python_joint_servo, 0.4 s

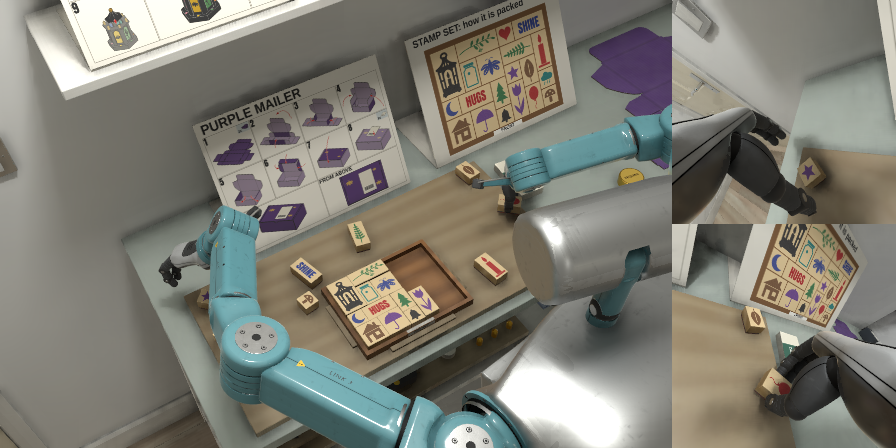R joints 101 56 -102 120 51 -96 116, 505 -310 58, 0 0 -100, 65 -76 0, 27, tips 15 26 124, 21 67 125, 4 68 125. L joints 108 32 -108 63 65 -69 79, 702 320 94, 0 0 -100, -78 -63 0, 87, tips 15 4 124, 21 -98 125, 4 -98 125. Torso joints 232. Base. Camera -128 547 1182, 55 -36 -76, -60 -80 -5
right.servo_j([1.765, 0.974, -1.775, 2.089, 0.882, -1.674, 2.017])
right.gripper.move(0.027)
right.move_thumb(0.015, 0.026, 0.124)
right.move_index(0.021, 0.067, 0.125)
right.move_middle(0.004, 0.068, 0.125)
left.servo_j([1.882, 0.557, -1.884, 1.107, 1.131, -1.207, 1.373])
left.gripper.move(0.087)
left.move_thumb(0.015, 0.004, 0.124)
left.move_index(0.021, -0.098, 0.125)
left.move_middle(0.004, -0.098, 0.125)
torso.move(0.232)
base.move(0.000, 0.000, 0.000)

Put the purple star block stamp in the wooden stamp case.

right.servo_j([1.865, 1.013, -1.753, 2.206, 0.934, -1.628, 1.835])
right.gripper.move(0.012)
right.move_thumb(0.016, 0.036, 0.122)
right.move_index(0.021, 0.062, 0.124)
right.move_middle(0.004, 0.065, 0.124)
left.servo_j([1.885, 0.559, -1.884, 1.112, 1.131, -1.210, 1.374])
left.move_thumb(0.015, 0.004, 0.125)
torso.move(0.231)
